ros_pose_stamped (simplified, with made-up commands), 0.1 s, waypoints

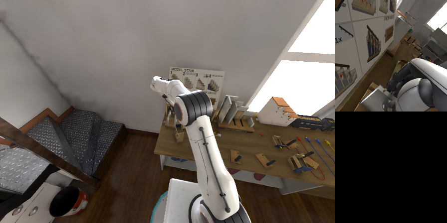R 647 209 147, 0 0 -100, 0 -100 0, 6, tips 22 50 176, 34 78 178, 9 76 178, -14 57 86, -30 57 78. Base. Camera 22 172 793, 69 12 -71, 18 -98 0
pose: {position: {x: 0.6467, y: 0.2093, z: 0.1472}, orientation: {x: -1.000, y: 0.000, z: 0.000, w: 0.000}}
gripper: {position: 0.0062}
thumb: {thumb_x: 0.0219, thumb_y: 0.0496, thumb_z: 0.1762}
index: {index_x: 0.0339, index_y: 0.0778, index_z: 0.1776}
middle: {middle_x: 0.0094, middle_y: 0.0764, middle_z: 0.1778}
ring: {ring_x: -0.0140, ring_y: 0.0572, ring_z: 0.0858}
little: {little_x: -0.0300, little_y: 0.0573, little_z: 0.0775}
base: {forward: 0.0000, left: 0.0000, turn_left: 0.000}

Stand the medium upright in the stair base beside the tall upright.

pose: {position: {x: 0.6467, y: 0.2093, z: 0.1672}, orientation: {x: -1.000, y: 0.004, z: -0.006, w: 0.002}}
gripper: {position: 0.0000}
thumb: {thumb_x: 0.0239, thumb_y: 0.0729, thumb_z: 0.1683}
index: {index_x: 0.0316, index_y: 0.0673, index_z: 0.1736}
middle: {middle_x: 0.0082, middle_y: 0.0635, middle_z: 0.1719}
ring: {ring_x: -0.0142, ring_y: 0.0584, ring_z: 0.0811}
little: {little_x: -0.0304, little_y: 0.0588, little_z: 0.0733}
base: {forward: -0.0001, left: 0.0003, turn_left: 0.000}
